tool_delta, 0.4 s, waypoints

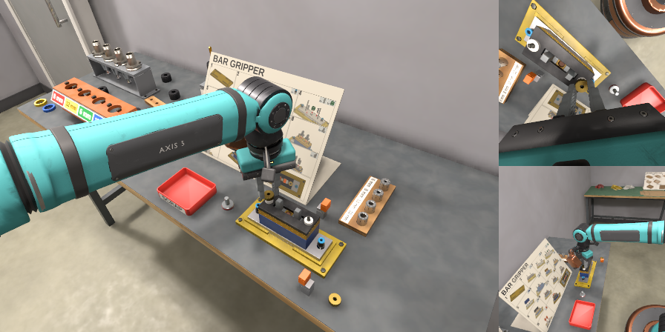R -4 543 498, 0 100 1, -97 0 -26, 22. Camera 666, -6 68 73, 100 9 0

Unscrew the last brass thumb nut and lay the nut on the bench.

R501500499500500381478
